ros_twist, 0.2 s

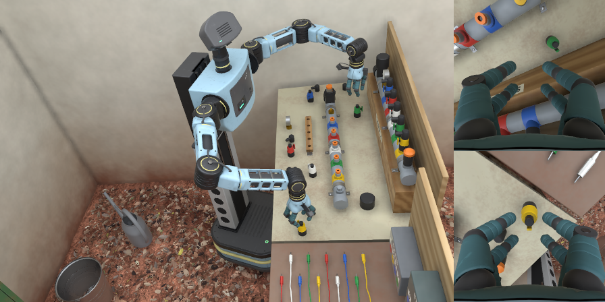R 453 -352 97, 0 0 -100, -64 -77 0, 34, tips 19 -25 131, 19 25 131, -19 25 131, -19 -25 131. L 517 330 214, 0 0 -100, 15 99 0, 34, tips 19 25 131, 19 -26 131, -19 -25 131, -19 25 131. Base. Camera 828 -1234 1380, -43 61 -67, 89 41 -20

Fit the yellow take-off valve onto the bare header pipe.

right_twist: {linear: {x: 0.002, y: 0.003, z: -0.003}, angular: {x: 0.00, y: 0.00, z: 0.00}}
right_gripper: {position: 0.035}
right_thumb: {thumb_x: 0.000, thumb_y: 0.000, thumb_z: 0.000}
right_index: {index_x: 0.000, index_y: 0.000, index_z: 0.000}
right_middle: {middle_x: 0.000, middle_y: 0.000, middle_z: 0.000}
right_ring: {ring_x: 0.000, ring_y: 0.000, ring_z: 0.000}
left_twist: {linear: {x: 0.000, y: 0.000, z: 0.000}, angular: {x: 0.00, y: 0.00, z: 0.00}}
left_gripper: {position: 0.035}
left_thumb: {thumb_x: 0.000, thumb_y: 0.000, thumb_z: 0.000}
left_index: {index_x: 0.000, index_y: 0.000, index_z: 0.000}
left_middle: {middle_x: 0.000, middle_y: 0.000, middle_z: 0.000}
left_ring: {ring_x: 0.000, ring_y: 0.000, ring_z: 0.000}
cmd_vel: {linear: {x: 0.000, y: 0.000}, angular: {z: 0.00}}
